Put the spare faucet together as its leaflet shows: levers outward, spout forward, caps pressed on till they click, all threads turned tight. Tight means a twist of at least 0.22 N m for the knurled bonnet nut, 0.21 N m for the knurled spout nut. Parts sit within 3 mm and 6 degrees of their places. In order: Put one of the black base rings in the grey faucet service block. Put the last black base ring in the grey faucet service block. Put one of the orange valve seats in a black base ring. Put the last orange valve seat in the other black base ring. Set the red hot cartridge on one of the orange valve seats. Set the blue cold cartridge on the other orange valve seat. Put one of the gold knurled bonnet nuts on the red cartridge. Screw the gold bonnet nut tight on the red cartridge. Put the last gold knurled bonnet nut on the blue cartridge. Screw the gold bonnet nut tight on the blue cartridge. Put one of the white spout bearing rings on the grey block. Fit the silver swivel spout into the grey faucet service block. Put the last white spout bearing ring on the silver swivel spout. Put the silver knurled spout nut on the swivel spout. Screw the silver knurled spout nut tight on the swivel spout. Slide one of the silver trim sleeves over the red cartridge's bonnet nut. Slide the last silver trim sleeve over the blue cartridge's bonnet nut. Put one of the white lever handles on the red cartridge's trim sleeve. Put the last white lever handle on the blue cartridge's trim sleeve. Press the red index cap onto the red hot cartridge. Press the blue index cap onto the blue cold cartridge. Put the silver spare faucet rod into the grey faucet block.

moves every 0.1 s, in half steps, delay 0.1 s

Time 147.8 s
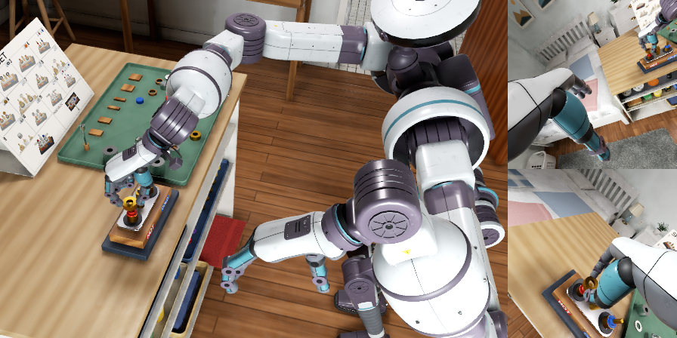C543 R439739468500600500401500486014t521535653i523584655m509555579e504690581 L520677369500600501600500495119t521514652i530370654m506370654e613712363

R500512500
R500512502
R500512502
R500512500
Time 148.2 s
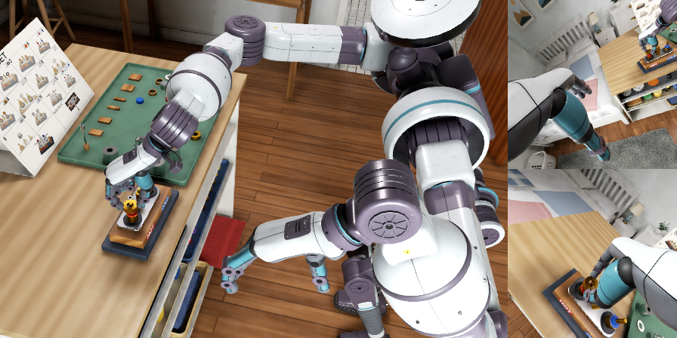C543 R439742468500600500401500486014t521535653i523584655m509555579e503691581 L520677369500600501600500495119t521514652i530370654m506370654e613712363

R500512500
R500512500
R500510500
R500508500
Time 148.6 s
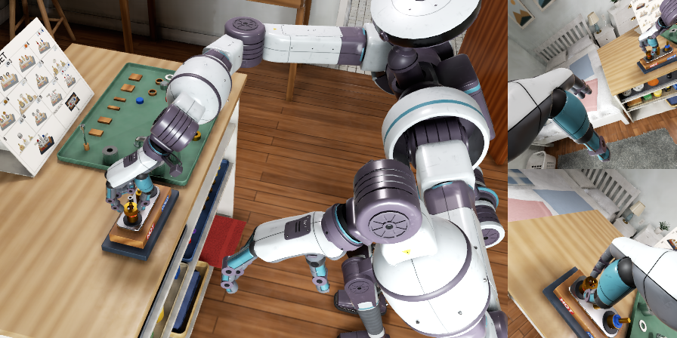C543 R439744468500600500401500486014t521535653i523584655m509555579e503693581 L520677369500600501600500495119t521514652i530370654m506370654e613712363

R500508500
R500506500
R500504500
R500504500
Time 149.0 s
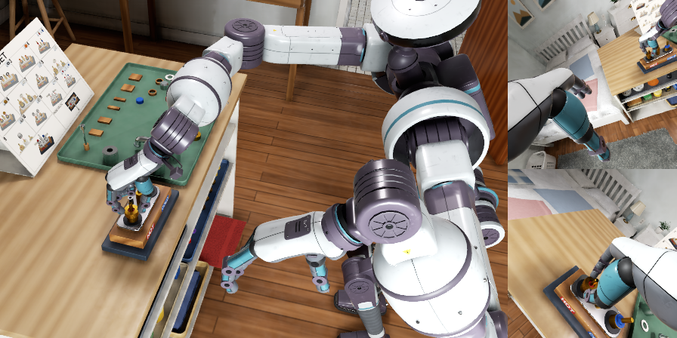C543 R439746468500600500401500486014t521535653i523583655m509555579e503694581 L520677369500600501600500495119t521514652i530370654m506370654e613712363

hold
R500500500
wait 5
Rt501510498m500500501
Rt500500499i500500499m500500502
Rt499495500i500505500m500500503
Rt494496500i505504500m500500504
